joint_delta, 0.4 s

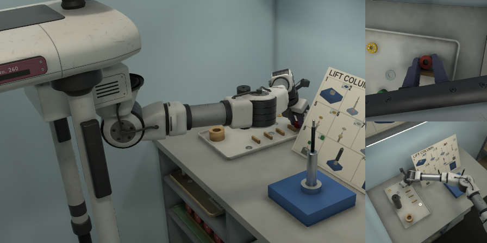R joints 21 86 -97 67 -106 59 33, 954 169 28, 43 14 -89, 31 -95 0, 23. Torso joints 613. Base. Camera -106 -1036 819, 40 81 -43, 87 -48 -8

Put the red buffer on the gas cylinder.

R594561519661503555588497
